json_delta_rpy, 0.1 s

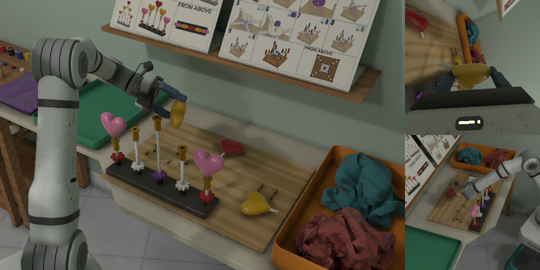R 539 200 1051, 50 -78 -37, 4 -41 91, 82. Base. Camera -91 -639 1685, 54 62 -57, 77 -64 2

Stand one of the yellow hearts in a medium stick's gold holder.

{"arm": {"position": {"x": -2.9, "y": 3.4, "z": 5.4}, "rotation": {"roll": -3.1, "pitch": 0.0, "yaw": 2.8}, "grip": 0.66}}
